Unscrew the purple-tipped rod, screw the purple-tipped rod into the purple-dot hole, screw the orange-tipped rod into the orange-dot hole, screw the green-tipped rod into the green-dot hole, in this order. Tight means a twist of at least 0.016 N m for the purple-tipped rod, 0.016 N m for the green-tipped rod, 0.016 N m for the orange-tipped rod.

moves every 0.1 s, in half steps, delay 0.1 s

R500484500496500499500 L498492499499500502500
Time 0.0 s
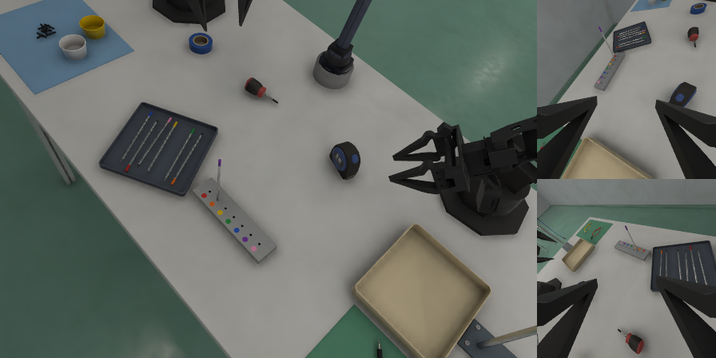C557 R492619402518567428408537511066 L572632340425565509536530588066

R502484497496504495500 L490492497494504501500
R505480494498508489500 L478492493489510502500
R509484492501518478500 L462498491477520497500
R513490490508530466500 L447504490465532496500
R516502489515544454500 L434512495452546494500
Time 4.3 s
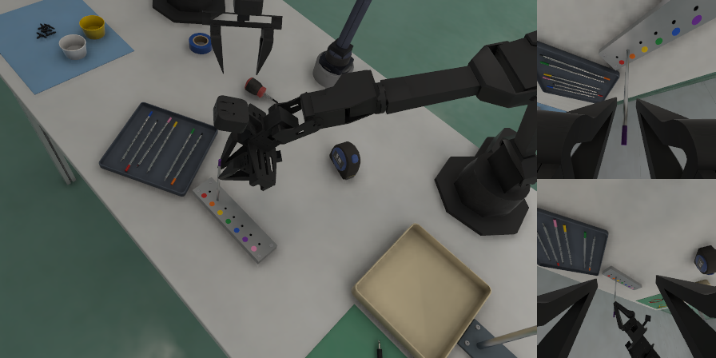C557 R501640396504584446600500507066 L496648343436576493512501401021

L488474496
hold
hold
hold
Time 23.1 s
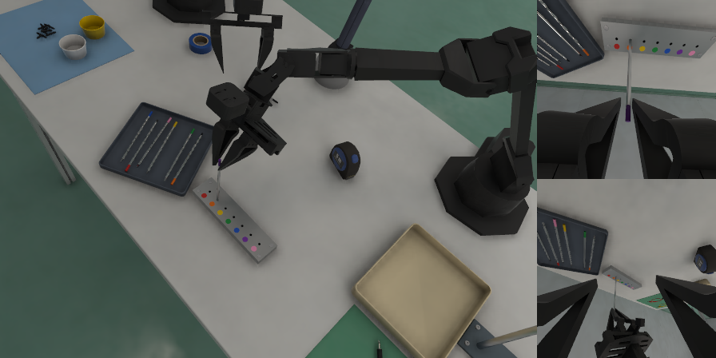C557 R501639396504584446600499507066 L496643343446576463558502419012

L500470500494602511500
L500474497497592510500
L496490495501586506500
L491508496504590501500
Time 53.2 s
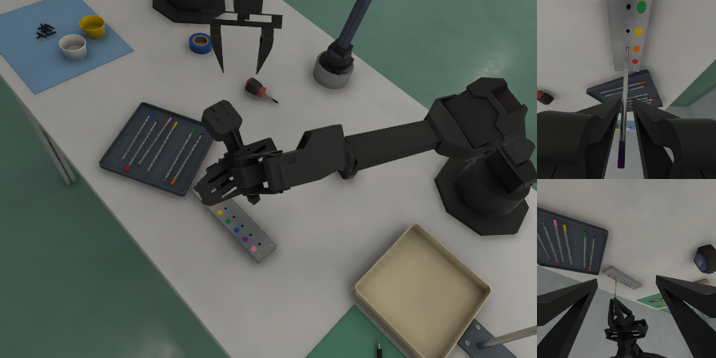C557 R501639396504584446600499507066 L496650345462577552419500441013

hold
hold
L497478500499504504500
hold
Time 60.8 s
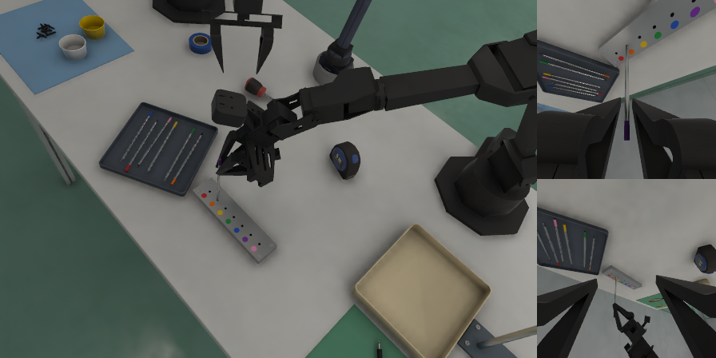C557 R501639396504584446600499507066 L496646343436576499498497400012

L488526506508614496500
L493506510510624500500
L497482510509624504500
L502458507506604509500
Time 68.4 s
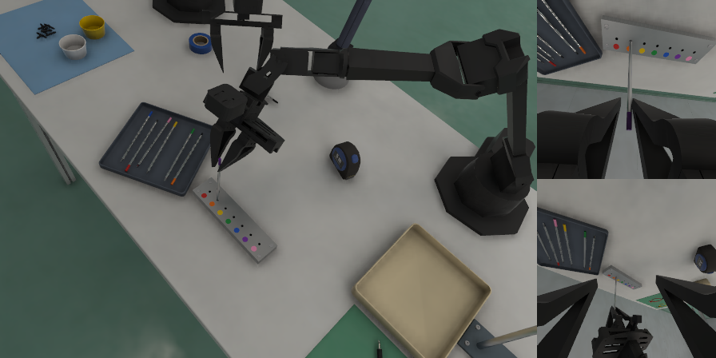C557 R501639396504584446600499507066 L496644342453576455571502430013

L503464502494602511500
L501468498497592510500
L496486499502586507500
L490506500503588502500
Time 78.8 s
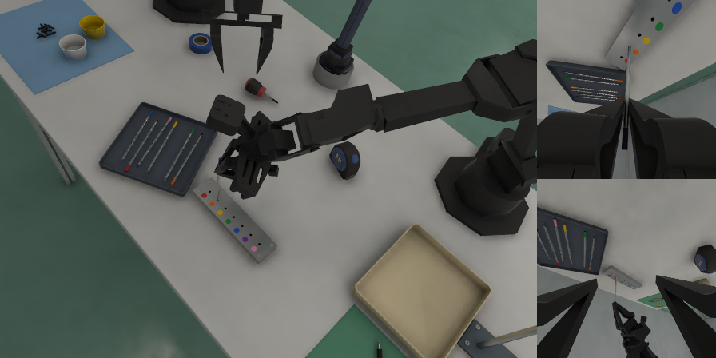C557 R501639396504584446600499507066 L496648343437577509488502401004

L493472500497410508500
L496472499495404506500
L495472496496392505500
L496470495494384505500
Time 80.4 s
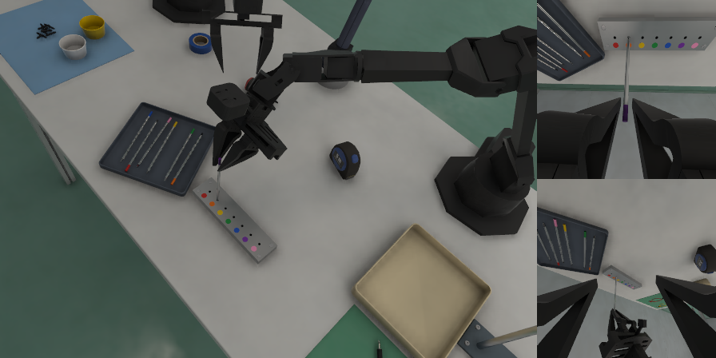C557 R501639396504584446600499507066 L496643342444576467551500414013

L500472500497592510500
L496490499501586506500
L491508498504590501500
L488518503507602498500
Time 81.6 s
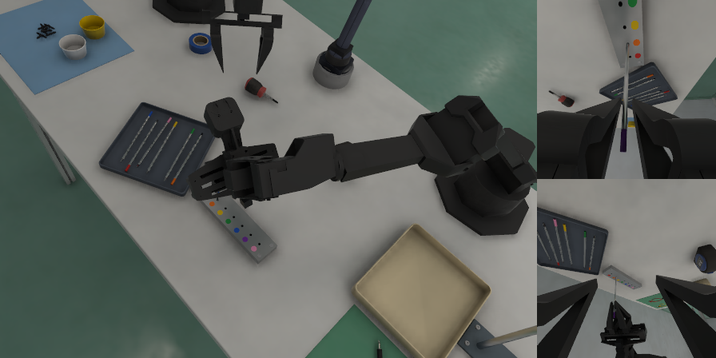C557 R501639396504584446600499507066 L496647345468576556413499451012

hold
L497458500498486509487
L496440502497466510500
L496428499498432513500
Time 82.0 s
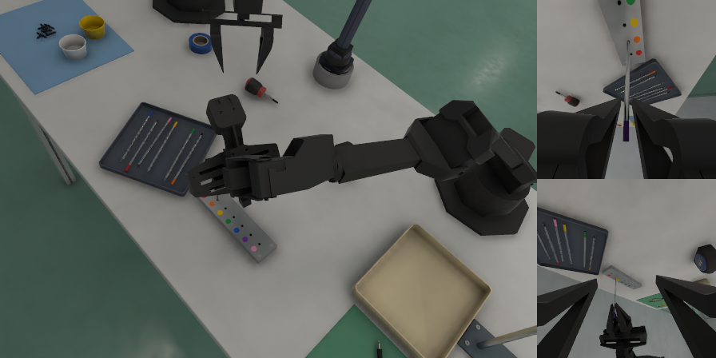C557 R501639396504584446600499507066 L496648345468576557412499452011

L494416498496404515500
L495418496498384516500
L498420493500376517500
L499420494498382519500
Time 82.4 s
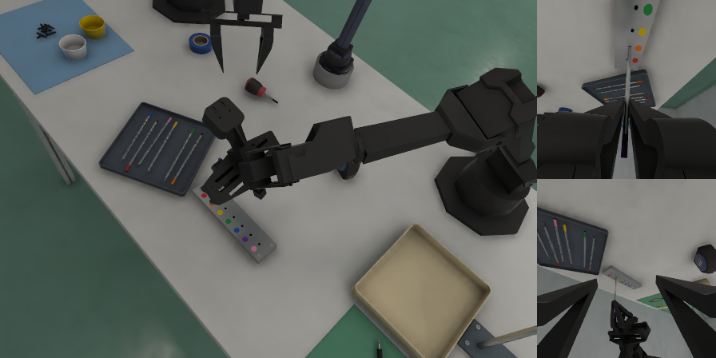C557 R501639396504584446600499507066 L495649344447578533449502414003

L501424496498392519500
L498440496496404515500
L497458498497412510500
L496464499497412508500
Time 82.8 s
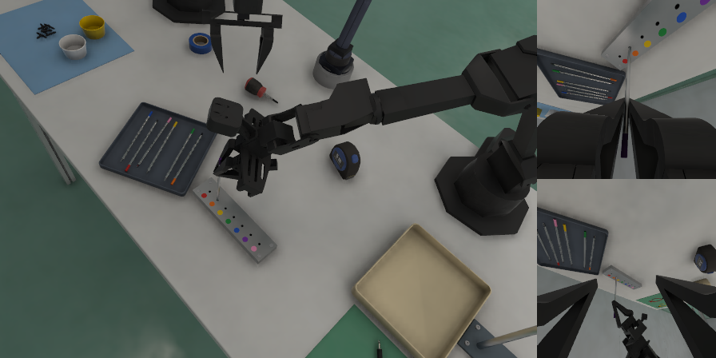C557 R501639396504584446600499507066 L495649343437577500503502400003

L497464498495404506500
L495464496495392506500
L498464496494384505500
L500462497492394507500
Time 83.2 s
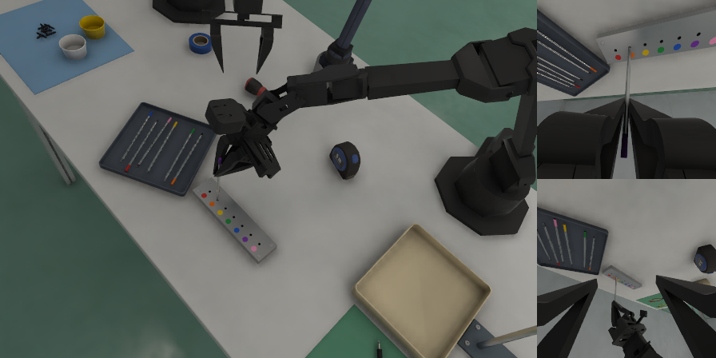C557 R501639396504584446600499507066 L496649342449578464561503421003

L501462498492414507500
L500462503494446508500
L498462503497472508500
hold
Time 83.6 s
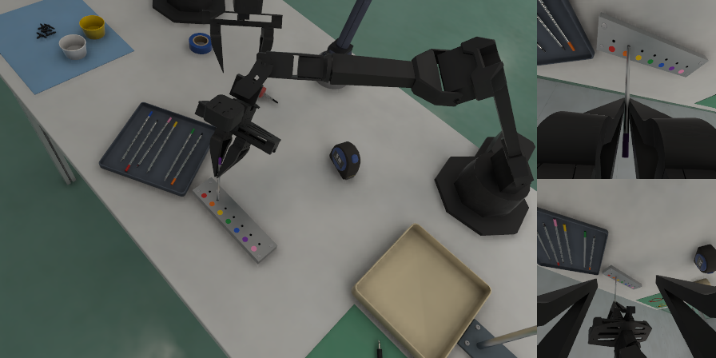C557 R501639396504584446600499507066 L496649341470577443590501455003

L496462505
L496456505497502508510
L497424500498518513500
L498396496500540517500
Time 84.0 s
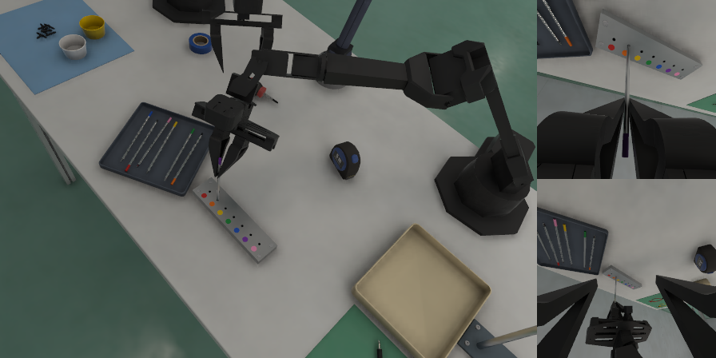C557 R501639396504584446600499507066 L496649341472576442590501457012

L497390498500576520500
L497400500500604517500
L499432504496618515500
L501458506494616511500
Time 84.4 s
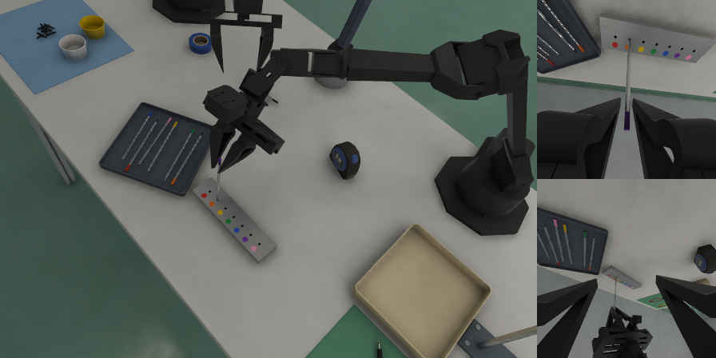C557 R501639396504584446600499507066 L496643342450576459565502424013

L502466501496602512500
L501470498497590510500
L497488498501586506500
L491506498503590502500
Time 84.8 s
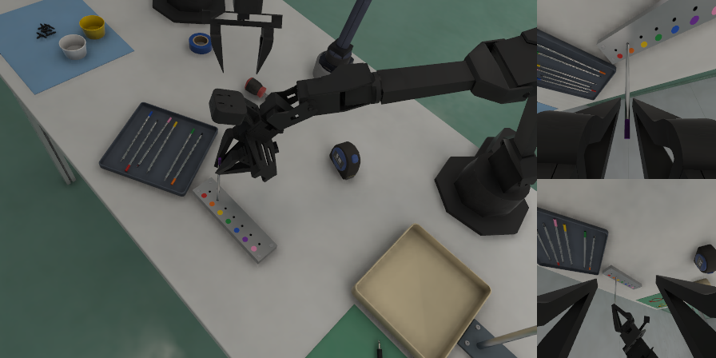C557 R501639396504584446600499507066 L496647343437577492510498401013

L490516503506602499500
L490524507510616497500
L494508511510624500500
L498484509509624504500
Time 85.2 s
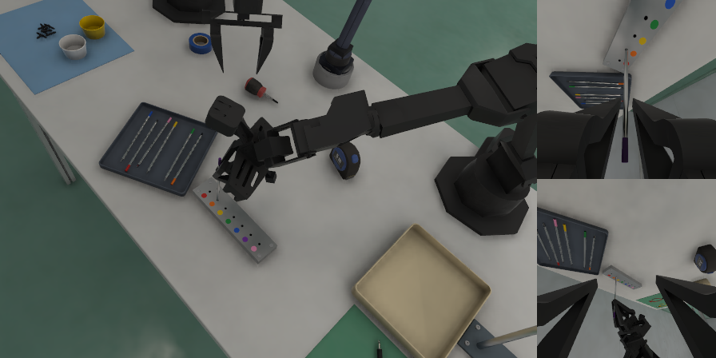C557 R501639396504584446600499507066 L495651344445579528454499411013

L505458506506602509500
L509442502502576511500
L507444500500544510500
hold
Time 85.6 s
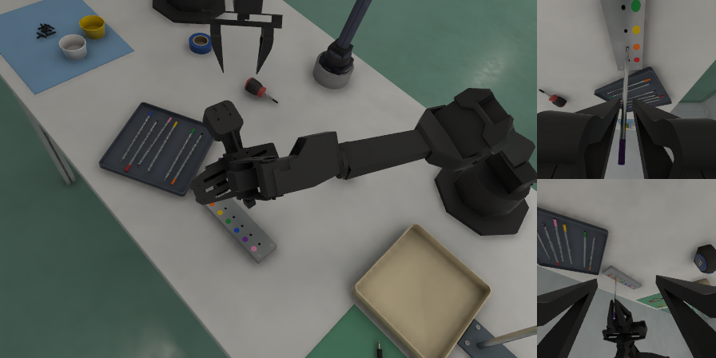C557 R501639396504584446600499507066 L496648345466577555415499448013

L500470500
L500476500501504506500
hold
L498480499
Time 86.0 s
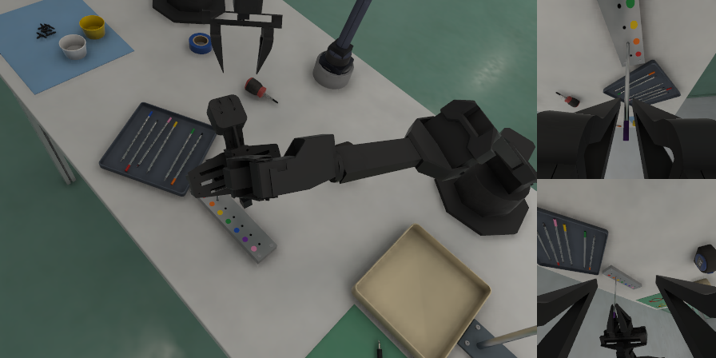C557 R501639396504584446600499507066 L497646345469576556412498453013

L497476500501498506487
L496458502500486507500
L493440502498468509500
L494436501497436510500
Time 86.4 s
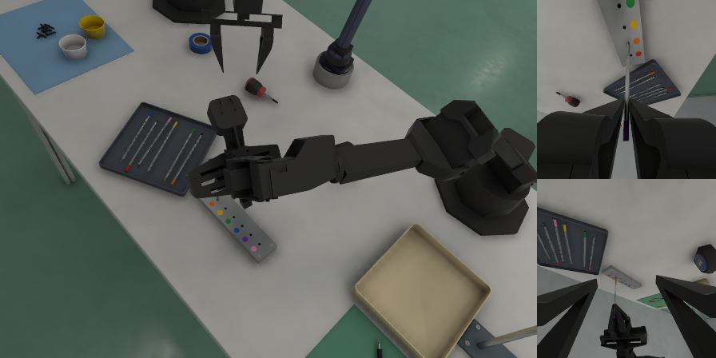C557 R501639396504584446600499507066 L496647345467576556413499450004

L494438498497406510500
L494440495498384513500
L496440495499376514500
L498442493500380517500
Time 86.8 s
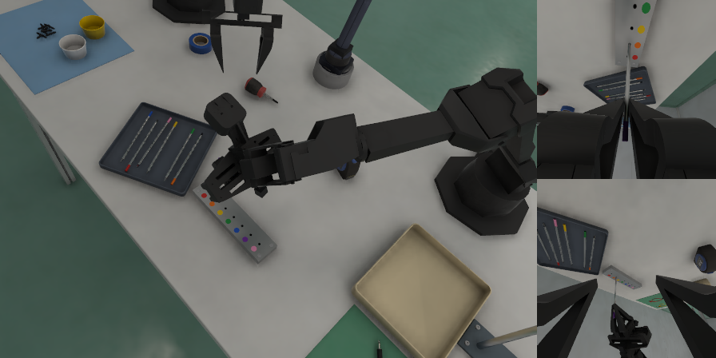C557 R501639396504584446600499507066 L496647344447577534448501415004

L499444494500390517500
L495462496498402513500
L491480498497410508500
L492486497496410505500
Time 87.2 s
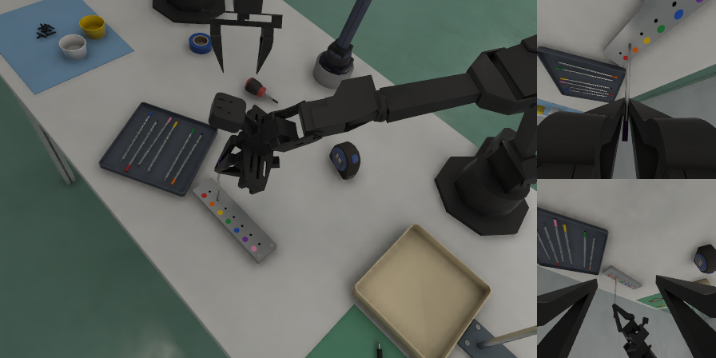C557 R501639396504584446600499507066 L496646343436577497508503400004

L495488496496404505500
L495486494495392504500
L496486492495384504500
L498484493495392504500
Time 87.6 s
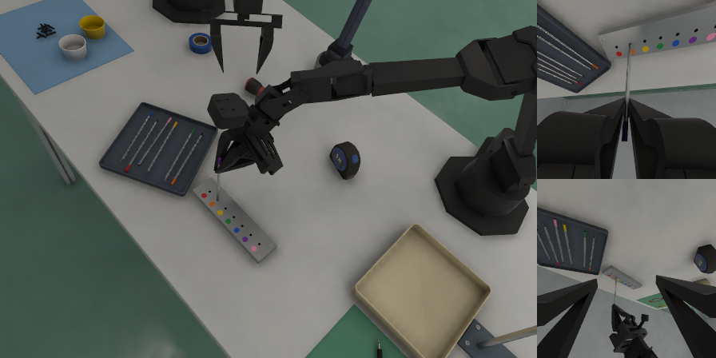C557 R501639396504584446600499507066 L496646342447577464560503420004

L501484496495412504500
L500484497496442505500
L498484499496470505500
hold
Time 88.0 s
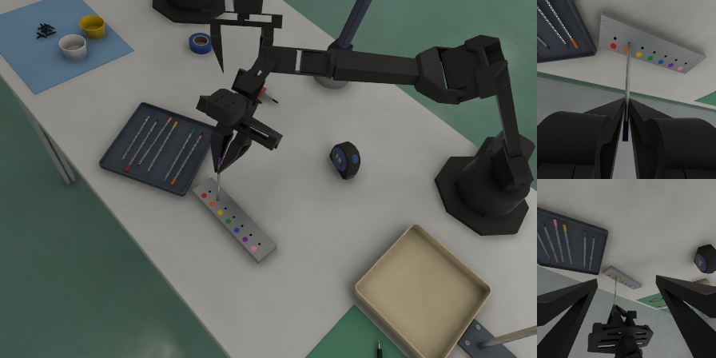C557 R501639396504584446600499507066 L496646342468576444588502453004

hold
L497446498500518510510
L498416499501540516509
L499410502501576516500
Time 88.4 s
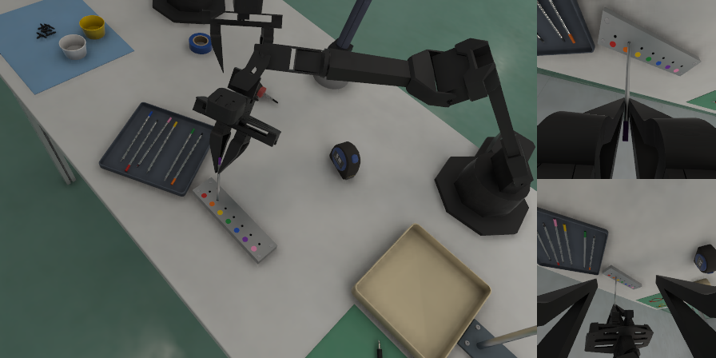C557 R501639396504584446600499507066 L496647342469576443589501454010

L499408502498604516500
L500432503496618515500
L500460503496614512500
L500470500496602512500
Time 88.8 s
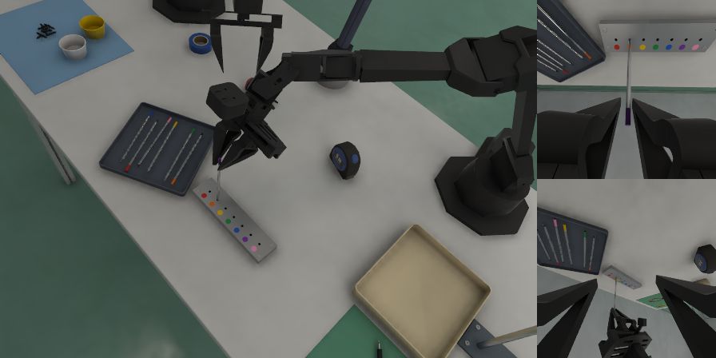C557 R501639396504584446600499507066 L496643343447576463558501418013

L498474496497592510500
L495488494501588506500
L492506494504590501500
L490516500508602499500
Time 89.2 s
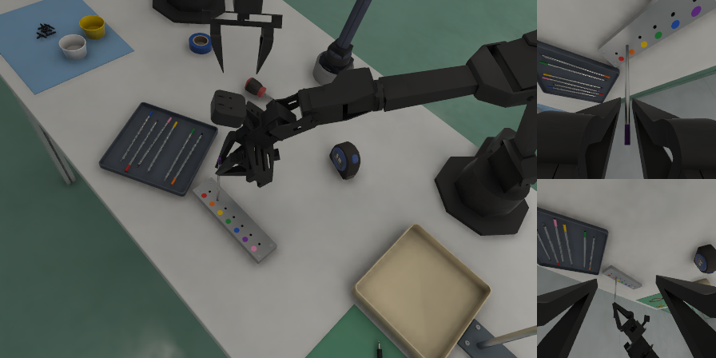C557 R501639396504584446600499507066 L496647343436577496504497400013

L490526507510616497500
L494506511510624500500
L497484510509622504500
L504458508506602509500
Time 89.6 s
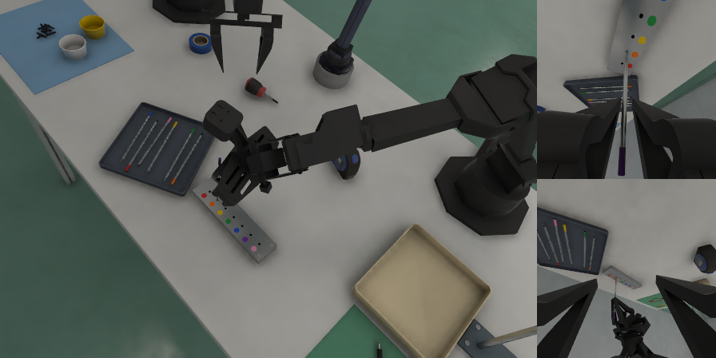C557 R501639396504584446600499507066 L495652344448579534446500416013

L506442505503574512500
L506444502502544511500
hold
hold
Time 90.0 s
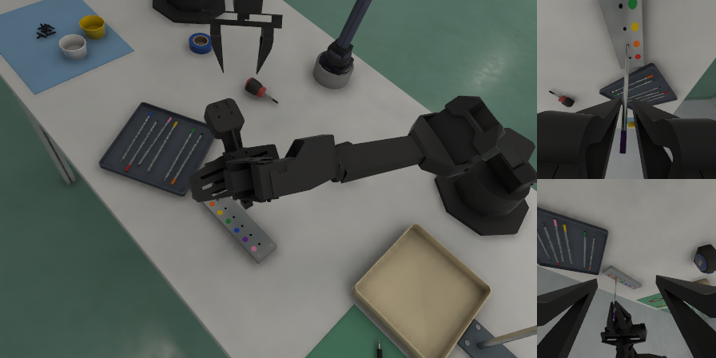C557 R501639396504584446600499507066 L496647345468576556413499451013

hold
L496458505498486509487
L495440506497466510500
L494428505496434512500
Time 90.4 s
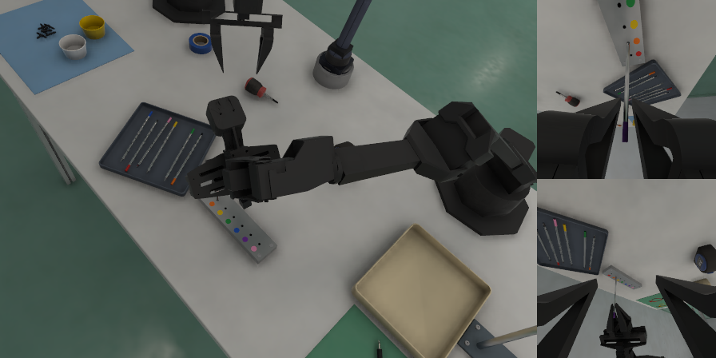C557 R501639396504584446600499507066 L496648345469576557412500452012

L494416501496406515500
L496418499498384516500
L498420496498376519500
L500420497498380519500
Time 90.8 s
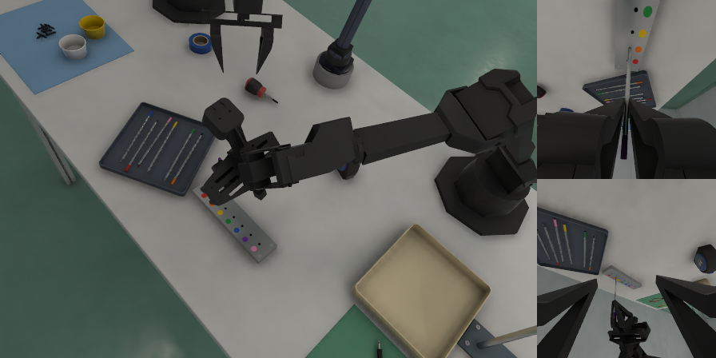C557 R501639396504584446600499507066 L496649344447578533449502414003

L500422497498392519500
L497438498498404516500
L492456497497412510500
L492462497496410509500
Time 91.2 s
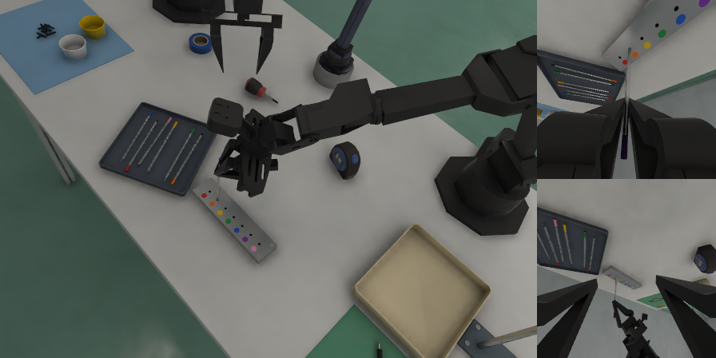C557 R501639396504584446600499507066 L495649343437578496509503400003

L494464495495404506500
L495462494495392506500
L496462492492384507500
L499460494491394508500
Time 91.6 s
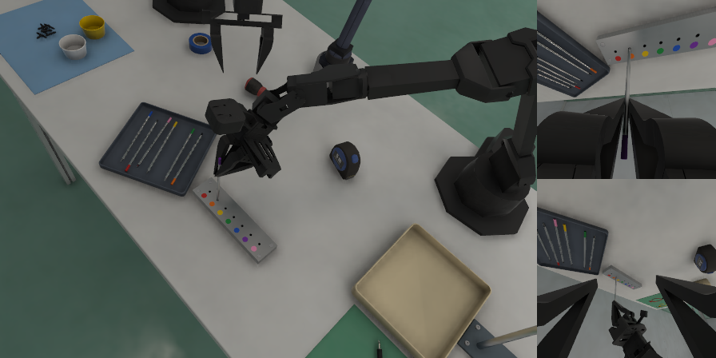C557 R501639396504584446600499507066 L496649342449578464560503420003

L501460496491412508500
L500460497494444508500
hold
hold
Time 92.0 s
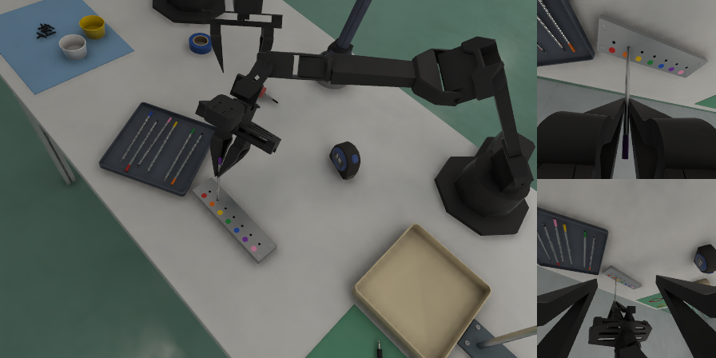C557 R501639396504584446600499507066 L496649341470577444589501454003

L497422498498516513510
L497390498497540518500
L497384500498578519500
L499396502498604519500
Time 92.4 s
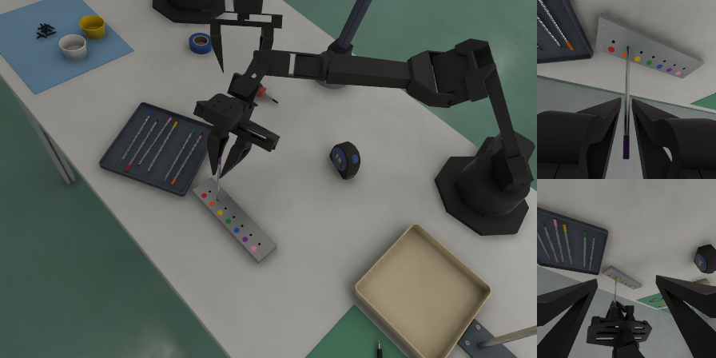C557 R501639396504584446600499507066 L496647342465577446585501447013

L500432503496616515500
L500460503496614512500
L500468500496602512500
L498472499497592510500
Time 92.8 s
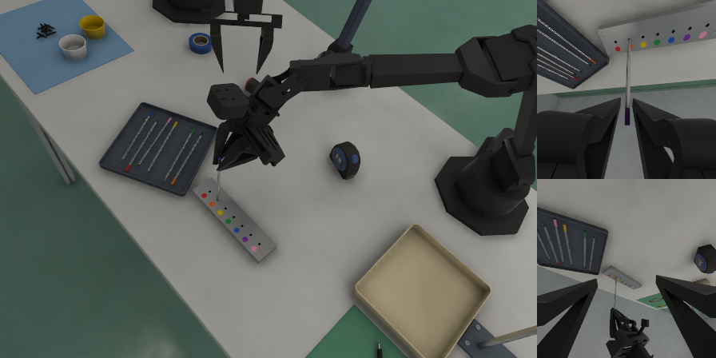C557 R501639396504584446600499507066 L496644343442576472543500410013

L494490498501588506500
L488510499504590501500
L488522503507602498500
L488528509510616497500
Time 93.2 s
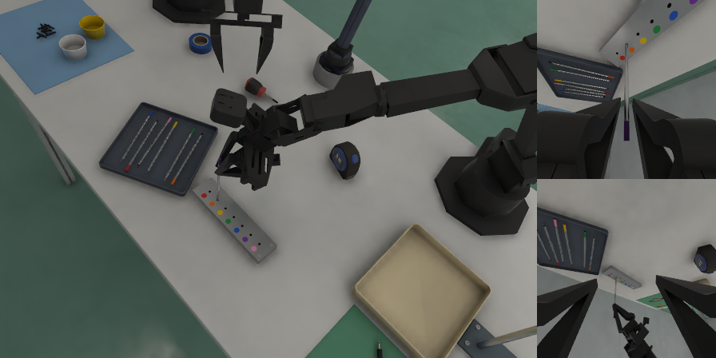C557 R501639396504584446600499507066 L496646343436577504491497400013

L494508511510624500500
L498484509511624506500
L505458506506602509500
L510442503503574512500
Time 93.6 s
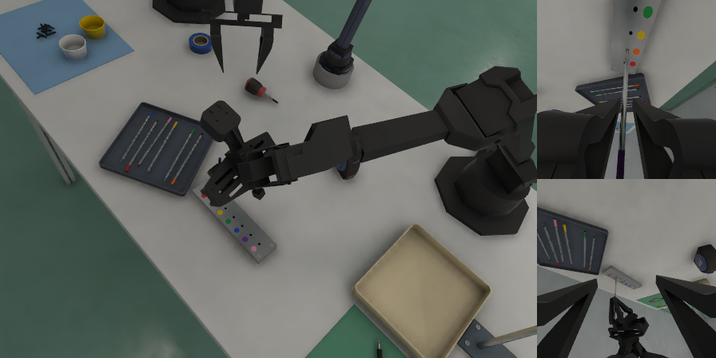C557 R501639396504584446600499507066 L495652345458578547427501432013

L509444502500544510500
hold
hold
hold
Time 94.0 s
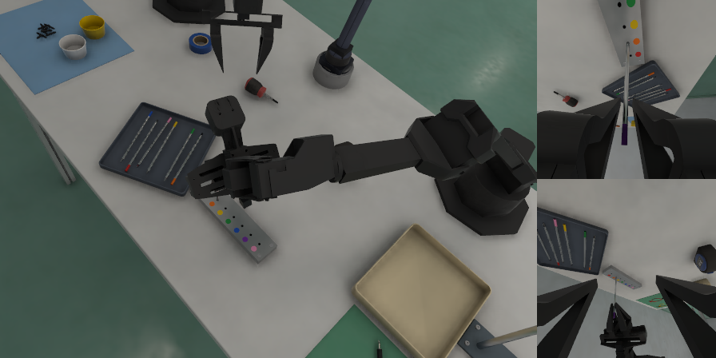C557 R501639396504584446600499507066 L496647345468576556412499452013

L496458502498486509487
L495440504499466512500
L493430502498432513500
L493418500496404515500
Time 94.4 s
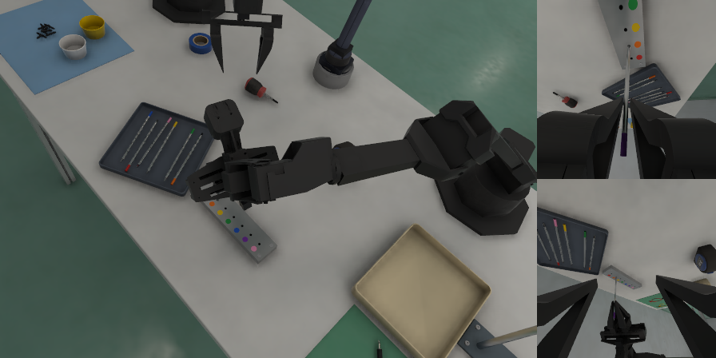C557 R501639396504584446600499507066 L496649345467577555415501448005

L494420498498384516500
L496422495498376519500
L498422496498382519500
L500426497498392519500
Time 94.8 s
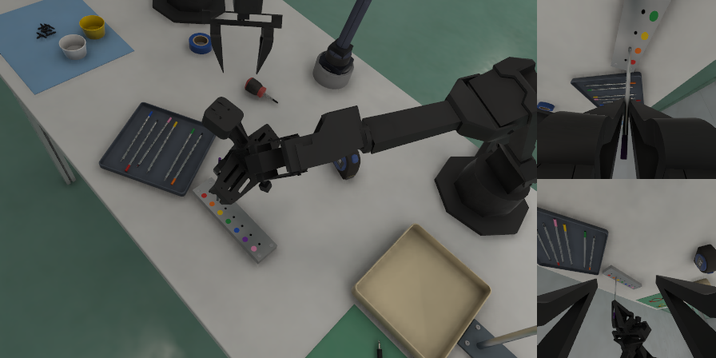C557 R501639396504584446600499507066 L495649344442578523465502406004

L496444499498404516500
L492462501497412510500
L492466501496410509500
L494466501495404506500
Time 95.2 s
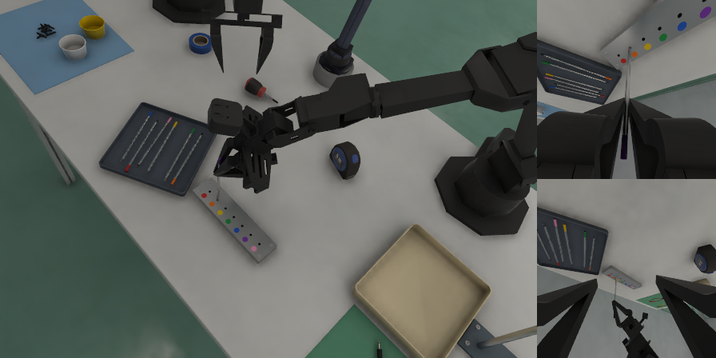C557 R501639396504584446600499507066 L495649343437577493515503401004

L494466498494392505500
L496464495494386505500
L500462497492394507500
L501462498492414507500
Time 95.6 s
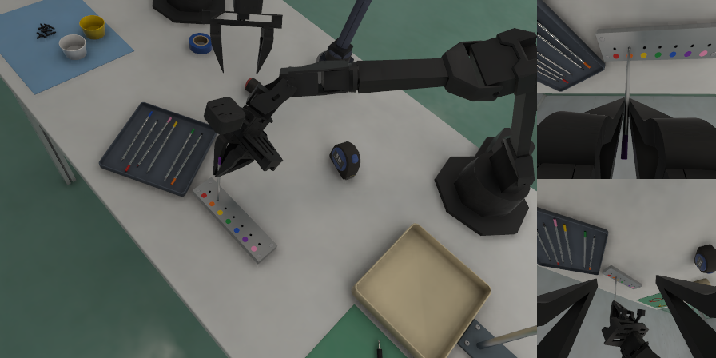C557 R501639396504584446600499507066 L496649342456578455573502432003

L500462500494446508500
hold
L498462503497490508500
hold
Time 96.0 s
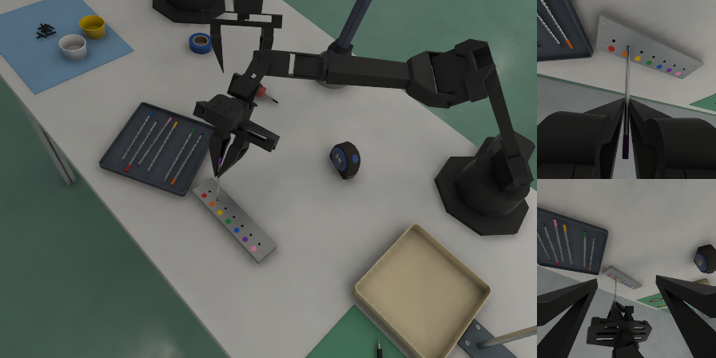C557 R501639396504584446600499507066 L496649341472577443590501457004

L496456502497502508510
L497426500498518513509
L498396499500540517500
L497390500500576520500
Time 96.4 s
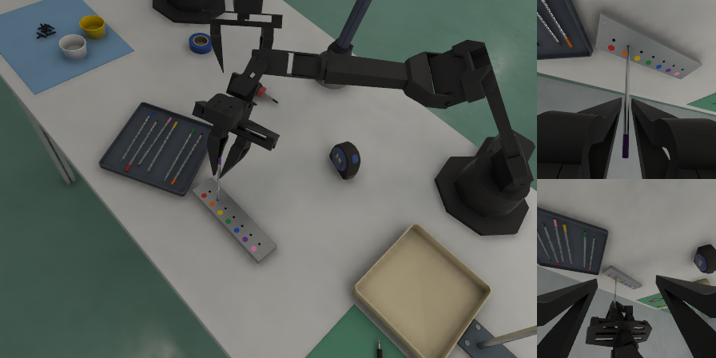C557 R501639396504584446600499507066 L496649342470577443589500454012

L496398502498604519500
L499430504496616515500
L502456504494614511500
L503466502497602510500
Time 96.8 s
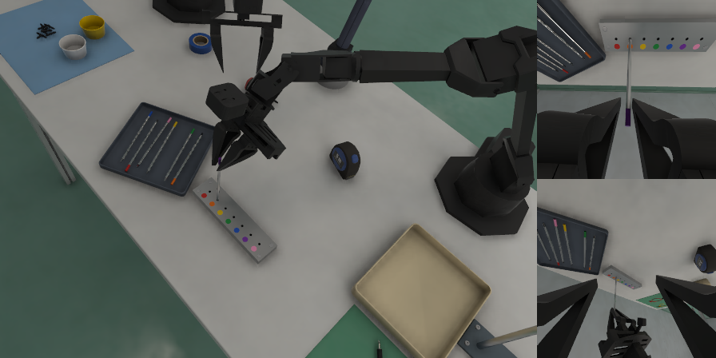C557 R501639396504584446600499507066 L496644343444576467551501414013

L501470498497592510500
L495490496502588507500
L491508496504590501500
L487520500508602499500
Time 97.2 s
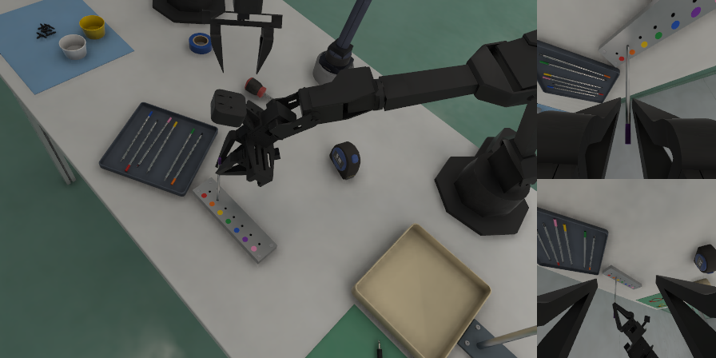C557 R501639396504584446600499507066 L496647343436577496504498400013

L488526506510616497500
L493508510510624500500
L498484509511624506500
L502458507506602509500
